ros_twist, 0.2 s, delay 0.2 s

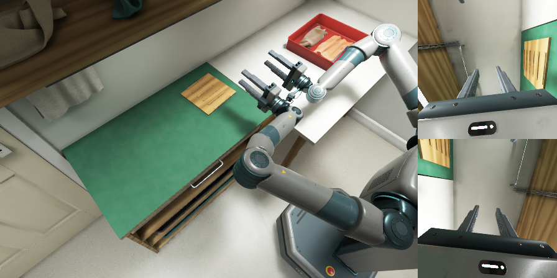R 769 -97 198, 99 0 12, -12 0 99, 50. L 769 82 199, 99 -1 12, 12 0 -99, 50. Base. Camera 346 705 903, 37 -37 -85, -70 -71 0

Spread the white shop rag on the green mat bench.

right_twist: {linear: {x: 0.002, y: 0.003, z: -0.001}, angular: {x: 0.00, y: 0.00, z: 0.00}}
right_gripper: {position: 0.050}
left_twist: {linear: {x: 0.002, y: 0.003, z: -0.002}, angular: {x: 0.00, y: 0.00, z: 0.00}}
left_gripper: {position: 0.050}
cmd_vel: {linear: {x: 0.028, y: 0.150}, angular: {z: -0.01}}
